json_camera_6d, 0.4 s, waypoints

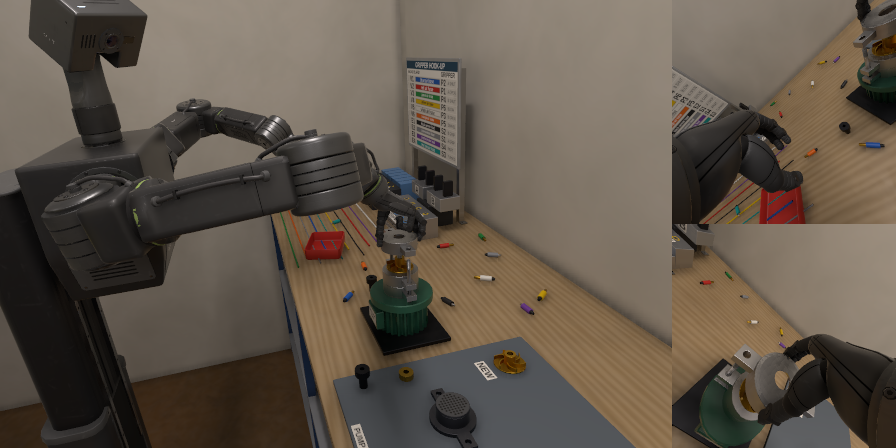R 131 30 934, 9 92 37, 97 -17 17, 69, tips 12 -1 105, 20 80 105, 6 80 105, -8 34 48, -18 35 43. L -39 -68 1158, 9 92 37, -97 17 -17, 38, tips 12 -14 104, 20 -65 106, 6 -65 106, -9 -34 55, -18 -33 50. Base. Camera 604, -9 -92 -37
{"right": {"position": [0.131, 0.030, 0.934], "rotation": [-0.221, -0.344, 0.913, 0.971, -0.166, 0.172], "gripper": 0.069, "thumb": [0.012, -0.001, 0.105], "index": [0.020, 0.080, 0.105], "middle": [0.006, 0.080, 0.105], "ring": [-0.008, 0.034, 0.048], "little": [-0.018, 0.035, 0.043]}, "left": {"position": [-0.039, -0.068, 1.158], "rotation": [0.220, 0.343, -0.913, -0.971, 0.166, -0.172], "gripper": 0.038, "thumb": [0.012, -0.014, 0.104], "index": [0.020, -0.065, 0.106], "middle": [0.006, -0.065, 0.106], "ring": [-0.009, -0.034, 0.055], "little": [-0.018, -0.033, 0.050]}, "base": [0.000, 0.000, 0.000]}

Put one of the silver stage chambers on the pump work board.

{"right": {"position": [0.131, 0.027, 0.933], "rotation": [-0.222, -0.343, 0.913, 0.971, -0.167, 0.173], "gripper": 0.054, "thumb": [0.014, 0.027, 0.104], "index": [0.019, 0.063, 0.106], "middle": [0.005, 0.068, 0.105], "ring": [-0.008, 0.035, 0.047], "little": [-0.018, 0.036, 0.043]}, "left": {"position": [-0.039, -0.067, 1.158], "rotation": [0.220, 0.343, -0.913, -0.971, 0.166, -0.172], "gripper": 0.038, "thumb": [0.012, -0.014, 0.104], "index": [0.020, -0.065, 0.106], "middle": [0.006, -0.065, 0.106], "ring": [-0.009, -0.034, 0.055], "little": [-0.018, -0.033, 0.049]}, "base": [0.000, 0.000, 0.000]}
